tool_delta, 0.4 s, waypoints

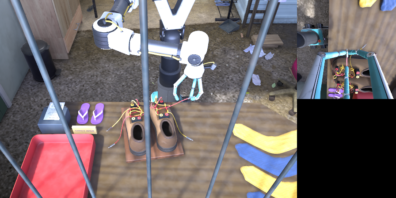R 178 868 843, 1 100 0, -39 1 -92, 39, tips 0 -8 198, 8 6 198, -52 30 199. Base. Camera 1835, -1 72 69, 100 2 0

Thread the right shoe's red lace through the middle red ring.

R609435411502505505486t500504499i497495499m501500500 B500500500
